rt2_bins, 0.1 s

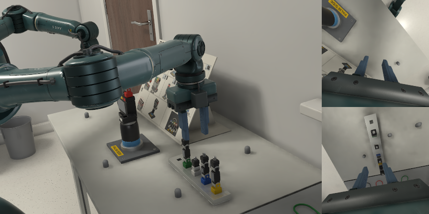R 465 -399 165, 1 0 -100, 99 -16 1, 42. L 461 151 153, 0 0 -100, -35 94 0, 40. Base. Camera -57 -1090 567, 50 79 -36, 82 -56 -10

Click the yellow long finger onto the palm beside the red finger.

0 129 115 123 128 129 128 157 128 128 128 128 128 128 163 128 128 128
